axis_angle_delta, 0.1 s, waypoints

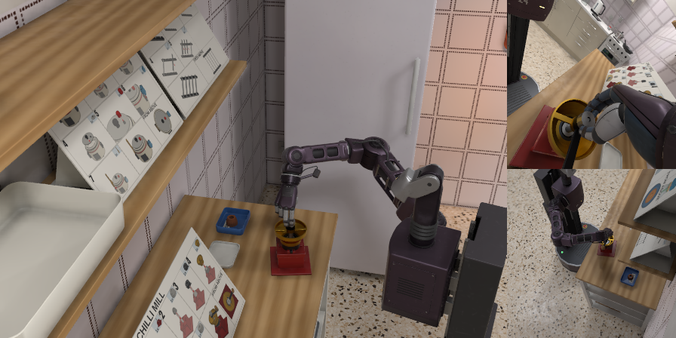R 471 -121 170, 0 1 -100, -21 98 0, 21, tips 13 22 104, 20 56 106, 6 56 105, -8 34 53, -18 33 48. Base. Camera -122 1212 1281, 40 -75 -53, -89 -46 -3

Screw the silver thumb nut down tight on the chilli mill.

position: 0.0 -0.1 0.0; rotation: 0.01 0.01 -1.00 8.6; gripper: 0.7; thumb: 0.2 1.9 -0.6; index: -0.2 -1.2 -0.4; middle: 0.0 -0.9 -0.3; ring: 0.0 0.0 -0.2; little: 0.1 0.0 -0.2
base: 0.0 0.0 0.0
